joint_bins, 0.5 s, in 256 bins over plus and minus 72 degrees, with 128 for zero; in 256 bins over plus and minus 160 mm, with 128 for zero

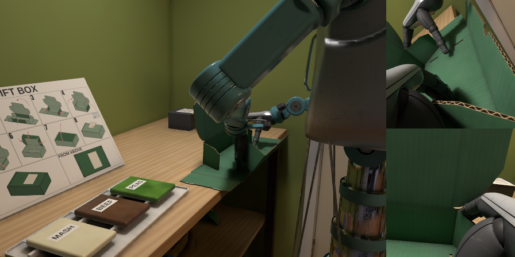R joints -3 20 -19 98 25 -24 33, 448 -142 838, 27 57 -77, 96 -16 22, 96, tips 15 -12 123, 20 108 123, 4 106 125. L joints 41 32 -82 100 33 -40 15, 358 23 816, 2 -3 -100, -49 87 -3, 65, tips 14 -5 124, 21 -86 126, 4 -82 125. Torso joints 399. Base. Camera -160 946 1181, 59 -77 -24, -80 -61 0

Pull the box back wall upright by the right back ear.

125 119 132 120 118 139 127 255 128 128 128 129 127 128 128 128 128 128 128 128 128 129 128 128 131 128 128 128 129 128 128 128 128 128 128 128 128 128
